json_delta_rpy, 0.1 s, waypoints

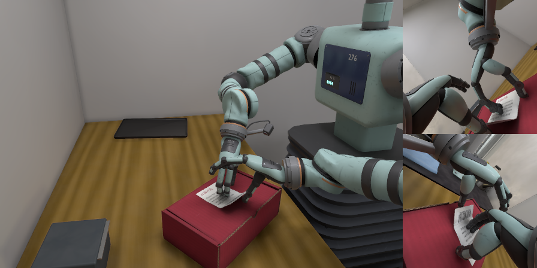R 446 152 92, 3 5 -100, 56 83 5, 38, tips 13 14 104, 18 65 105, 4 66 105. L 459 202 134, 67 -22 -71, -67 22 -71, 81, tips 13 11 103, 18 -89 104, 3 -89 105. Base. Camera 620 700 481, -18 -90 -40, -98 19 0

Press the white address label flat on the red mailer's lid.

{"right": {"position": {"x": -0.2, "y": -0.5, "z": -5.4}, "rotation": {"roll": -2.4, "pitch": 1.3, "yaw": 0.5}, "grip": 0.56, "thumb": {"thumb_x": 1.0, "thumb_y": -5.7, "thumb_z": 0.3}, "index": {"index_x": 0.0, "index_y": 0.1, "index_z": 0.0}, "middle": {"middle_x": 0.0, "middle_y": 0.4, "middle_z": -0.2}}, "left": {"position": {"x": -6.5, "y": 10.3, "z": 0.6}, "rotation": {"roll": -0.5, "pitch": -0.4, "yaw": 0.3}, "thumb": {"thumb_x": 0.1, "thumb_y": 0.0, "thumb_z": 0.2}, "index": {"index_x": -0.1, "index_y": -0.5, "index_z": 0.1}, "middle": {"middle_x": 0.1, "middle_y": -0.2, "middle_z": 0.0}}, "base": {"forward": -0.1, "left": 0.0, "turn_left": 0.0}}
